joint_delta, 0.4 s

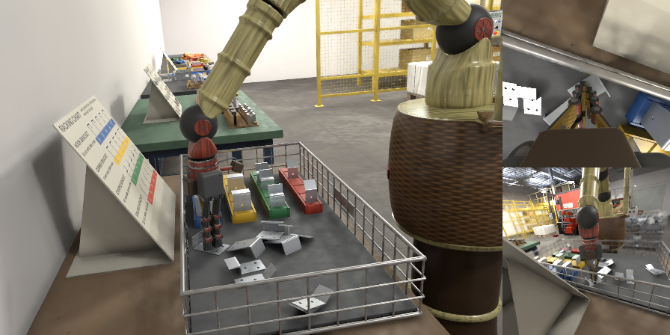R joints -34 53 21 69 0 37 -11, 607 386 35, 0 0 -100, 70 -71 0, 0. Torso joints 289. Base. Camera 264 1210 500, 26 -91 -31, -97 -25 -6

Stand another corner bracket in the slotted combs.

R509497505505497497723500 B500500500
